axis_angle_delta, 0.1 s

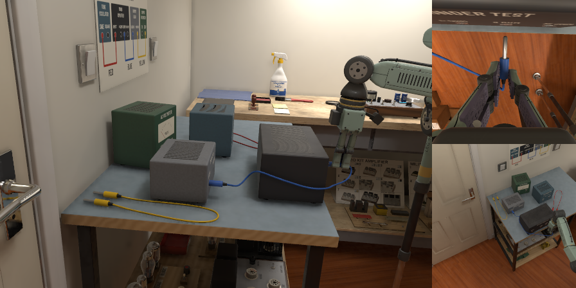R 667 103 53, 5 -2 -100, -33 -95 0, 13. Base. Camera 1240 902 386, -25 -92 -31, -97 25 4

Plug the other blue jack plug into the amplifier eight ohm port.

position: 0.2 -0.1 0.0; rotation: -0.02 0.04 1.00 0.2; gripper: 0.0
